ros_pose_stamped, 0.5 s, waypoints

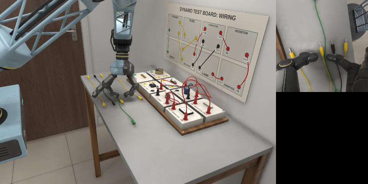R 582 162 29, -15 -23 -96, -94 32 7, 20, tips 0 -23 158, 30 125 157, 0 21 160, -30 125 157. Camera 241 -652 503, 42 79 -46, 89 -47 0
pose: {position: {x: 0.5817, y: 0.1620, z: 0.0288}, orientation: {x: 0.582, y: -0.802, z: 0.048, w: 0.130}}
gripper: {position: 0.0202}
thumb: {thumb_x: 0.0000, thumb_y: -0.0229, thumb_z: 0.1580}
index: {index_x: 0.0303, index_y: 0.1248, index_z: 0.1566}
middle: {middle_x: 0.0000, middle_y: 0.0205, middle_z: 0.1598}
ring: {ring_x: -0.0303, ring_y: 0.1246, ring_z: 0.1570}

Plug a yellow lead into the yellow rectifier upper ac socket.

pose: {position: {x: 0.5792, y: 0.1537, z: 0.0158}, orientation: {x: 0.672, y: -0.727, z: 0.062, w: 0.124}}
gripper: {position: 0.0205}
thumb: {thumb_x: 0.0000, thumb_y: -0.0232, thumb_z: 0.1581}
index: {index_x: 0.0303, index_y: 0.1251, index_z: 0.1562}
middle: {middle_x: 0.0000, middle_y: 0.0199, middle_z: 0.1598}
ring: {ring_x: -0.0303, ring_y: 0.1248, ring_z: 0.1567}
